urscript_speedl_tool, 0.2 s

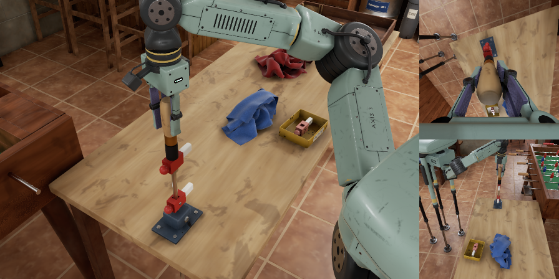R -83 477 627, 0 100 0, -64 0 77, 30. Base. Camera 806, 0 64 77, 100 0 0

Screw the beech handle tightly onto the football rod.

speedl(in_tool([0.002, 0.001, 0.001, 0.00, 0.00, 0.01]), a=5)
rq_move(164)
set_base([0.000, 0.000, 0.00])
